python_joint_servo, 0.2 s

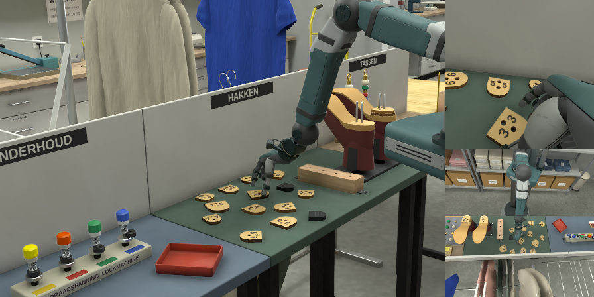R joints -23 64 98 -25 36, 613 269 828, 4 40 -91, 100 -9 0, 50, tips 16 2 125, 15 90 126, 6 44 74. Torso joints 738. Base. Camera -924 1005 1440, 89 -36 -28, -39 -92 -4
arm.servo_j([-0.400, 1.116, 1.707, -0.434, 0.637])
arm.gripper.move(0.050)
arm.move_thumb(0.016, 0.002, 0.125)
arm.move_index(0.015, 0.090, 0.126)
arm.move_middle(0.006, 0.044, 0.074)
torso.move(0.738)
base.move(0.000, 0.000, 0.000)

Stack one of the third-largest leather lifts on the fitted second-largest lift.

arm.servo_j([-0.400, 1.140, 1.689, -0.441, 0.637])
arm.gripper.move(0.046)
arm.move_thumb(0.016, 0.005, 0.125)
arm.move_index(0.015, 0.087, 0.126)
